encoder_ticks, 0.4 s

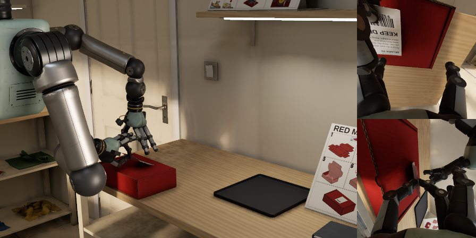R joints 7 19 -75 111 64 -38 5, 475 7 129, 88 18 -44, 45 1 90, 0, tips 0 -5 143, 23 79 145, 0 6 146, -23 78 145. L joints 93 9 -117 78 -71 6 75, 557 82 135, -2 11 -99, -10 99 11, 126, tips 0 75 145, 23 -103 129, 0 -74 147, -23 -102 130. Torso joints 924. Base. Camera -490 -1429 685, 63 74 -24, 76 -65 -3
2122,2267,1200,3317,2773,1614,2110,0,0,-5,143,23,79,145,0,6,146,-23,78,145,3102,2156,717,2934,1243,2121,2896,126,0,75,145,23,-103,129,0,-74,147,-23,-102,130,924,0,0,2048

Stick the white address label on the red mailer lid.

2123,2273,1199,3300,2755,1624,2140,0,0,8,137,23,80,145,0,-26,123,-23,78,145,3096,2152,715,2930,1246,2117,2897,126,0,75,145,23,-103,129,0,-74,147,-23,-103,128,924,0,0,2048
